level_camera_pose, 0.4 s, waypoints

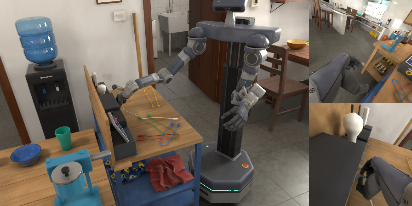R -299 775 1446, -38 92 -13, -33 0 95, 0, tips 16 36 106, 18 57 108, 6 45 63, -10 43 55, -22 42 51. L 320 666 1039, -82 57 3, 4 0 100, 60, tips 15 -9 125, 21 -84 126, 4 -85 125, -12 -85 122, -28 -87 109. Base. Camera 815, -3 46 89, 100 6 0
R425694611462592487467500595000t500500500i500500500m500500500r500500500l500500500 L580666510418557503504500600060t500500500i500500500m500500500r500500500l500500500 B500500500

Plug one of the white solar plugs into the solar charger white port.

R425694612455588484467500594000t506523484i506477483r499499501 L579667510418557503504500600060i500499500l500500501 B500500501
